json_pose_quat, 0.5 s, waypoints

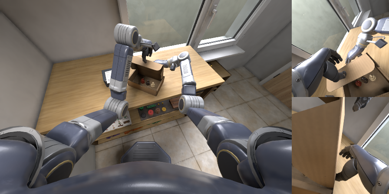R 649 -55 845, -4 40 -92, 49 81 33, 72, tips 15 3 125, 21 90 126, 4 90 126, -13 91 121, -27 93 108. L 598 -9 1015, 16 -7 -98, -89 42 -18, 38, tips 15 -21 124, 21 -74 125, 4 -74 125, -13 -75 121, -27 -77 109. Base. Head 0 58. Camera 103 -1 1377, 53 0 -85, 0 -100 0
{"right": {"position": [0.649, -0.055, 0.845], "rotation": [0.069, -0.242, -0.948, -0.193], "gripper": 0.072, "thumb": [0.015, 0.003, 0.125], "index": [0.021, 0.090, 0.126], "middle": [0.004, 0.090, 0.126], "ring": [-0.013, 0.091, 0.121], "little": [-0.027, 0.093, 0.108]}, "left": {"position": [0.598, -0.009, 1.015], "rotation": [0.051, -0.532, 0.842, -0.074], "gripper": 0.038, "thumb": [0.015, -0.021, 0.124], "index": [0.021, -0.074, 0.125], "middle": [0.004, -0.074, 0.125], "ring": [-0.013, -0.075, 0.121], "little": [-0.027, -0.077, 0.109]}, "base": [0.000, 0.000, 0.000], "head": [0.001, 1.012]}

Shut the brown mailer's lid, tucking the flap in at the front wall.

{"right": {"position": [0.650, -0.055, 0.845], "little": [-0.027, 0.092, 0.108]}, "left": {"position": [0.568, 0.006, 0.985], "rotation": [0.050, -0.532, 0.842, -0.072], "gripper": 0.041, "thumb": [0.015, -0.017, 0.124], "index": [0.021, -0.073, 0.125], "ring": [-0.013, -0.074, 0.122], "little": [-0.027, -0.076, 0.109]}, "base": [0.000, 0.001, -0.001], "head": [-0.002, 1.010]}
